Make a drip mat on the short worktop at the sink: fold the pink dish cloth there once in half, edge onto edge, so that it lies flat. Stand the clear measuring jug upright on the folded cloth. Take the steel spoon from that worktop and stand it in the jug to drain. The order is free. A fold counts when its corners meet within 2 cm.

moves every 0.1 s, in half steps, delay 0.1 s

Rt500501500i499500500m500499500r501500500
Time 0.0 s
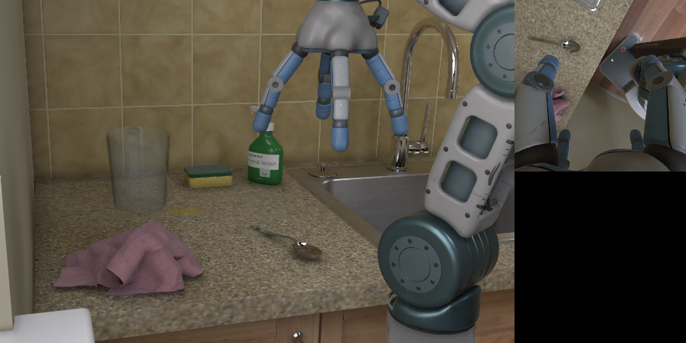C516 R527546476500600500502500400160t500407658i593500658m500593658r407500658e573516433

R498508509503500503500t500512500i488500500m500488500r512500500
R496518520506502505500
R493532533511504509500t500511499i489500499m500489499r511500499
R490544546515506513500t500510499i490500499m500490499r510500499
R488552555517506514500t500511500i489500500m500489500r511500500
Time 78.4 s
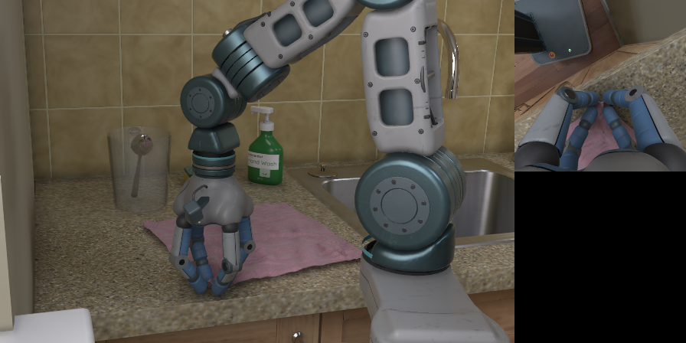C516 R488605478500600500446500584015t500485658i519500657m500518657r481500657e540496452

R502500504t500505500i496500500m500496500r504500500
R501500506t500505500i496500500m500496500r504500500
Rt500505500i496500500m500496500r504500500
R500502503t500506499i495500500m500496500r504500500
Rt500506499i495500500m500496500r505500500
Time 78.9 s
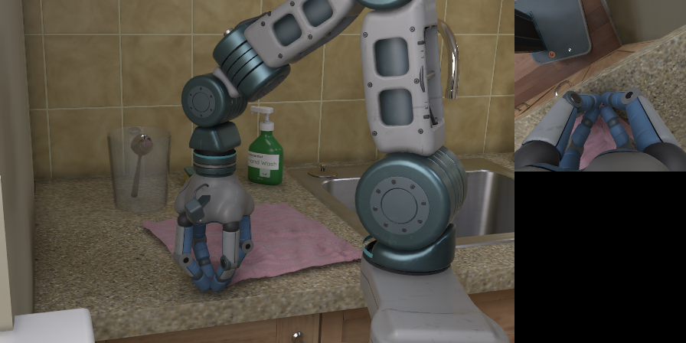C516 R489605479500600500446500584004t500491658i514500658m500514657r486500657e540496453

Rt500507499i494500499m500495500r505500500
Ri493500499m500494500r506500500
R500504500t500507498i492500498m500497499r508500499
Ri491500498m500498498r507500498
Ri490500498r504500498
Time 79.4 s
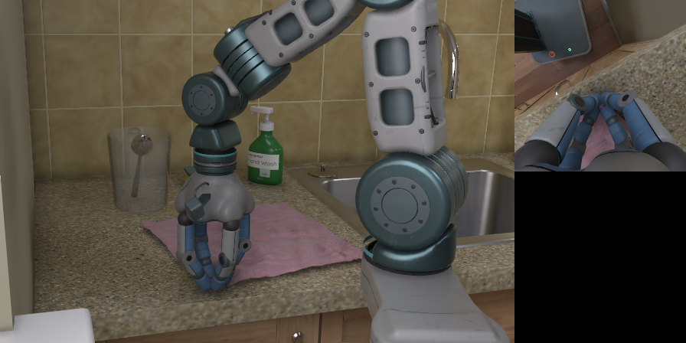C516 R489604479500600500446500584002t500492660i513500660m500513660r487500660e540496452

R500504500i489500497
R500502500t500509496i490500495m500492497r510500496
Rt500512494i486500492m500487494r514500493
hold
Rr514500493
hold
R502496501
R503484503
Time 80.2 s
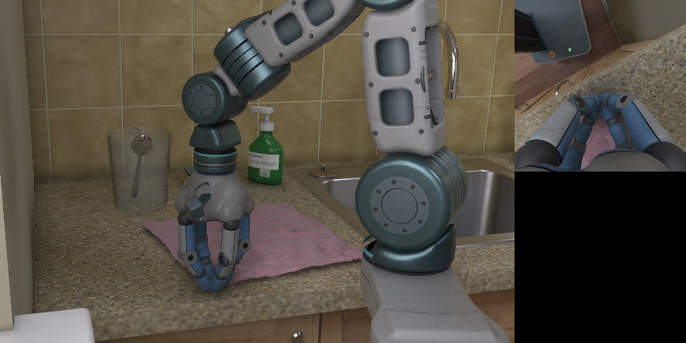C516 R489604479500600500446500584002t500493660i512500660m500513659r487500660e540496452

R505468509
R508456519
R507456524
R506466521
R503478513
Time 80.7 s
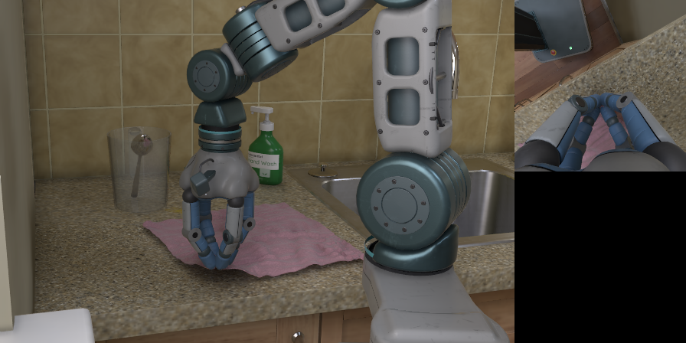C516 R490596482500600500446500584002t500493660i512500660m500513659r487500660e544495451

hold
hold
hold
hold
R504494514500502500500t500512494i485500492m500487494r515500493
R510486529500504500500t500512493r515500492
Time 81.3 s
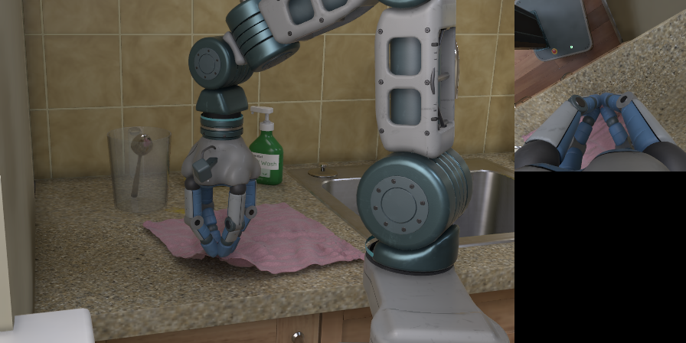C516 R491593484500600500446500584002t500493660i512500660m500513659r487500660e545495450

R519480549500510500500
R528478564501514498500
R535486570504522498500
R540494571503528497500
R543502571503530497500
